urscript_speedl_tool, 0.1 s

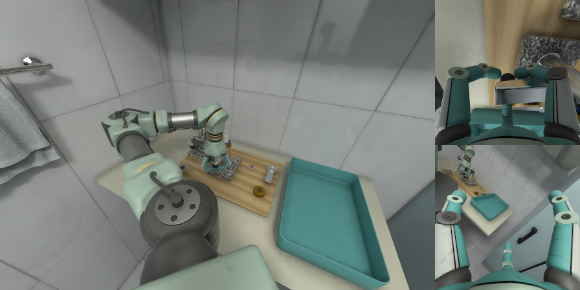R 362 169 -279, 3 7 100, 100 -7 -3, 142, tips 0 -82 147, 71 41 147, -71 41 147. L -8 475 499, 0 100 0, -16 0 99, 25, tips 0 21 132, 17 -10 132, -18 -11 132. Base. Head 72 35. Camera 574, 0 58 81, 100 -1 0

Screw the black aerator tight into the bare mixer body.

speedl(in_tool([0.000, 0.000, 0.000, 0.00, 0.00, 0.00]), a=5) # right
rq_move(0) # right
set_thumb([0.000, 0.000, 0.000]) # right
set_index([0.000, 0.000, 0.000]) # right
set_middle([0.000, 0.000, 0.000]) # right
speedl(in_tool([0.000, 0.000, 0.000, 0.01, -0.01, -0.15]), a=5) # left
rq_move(216) # left
set_thumb([0.000, 0.000, -0.010]) # left
set_index([-0.010, 0.000, -0.010]) # left
set_middle([0.000, 0.000, -0.010]) # left
set_base([0.000, 0.000, 0.00])
set_head([0.00, 0.00])
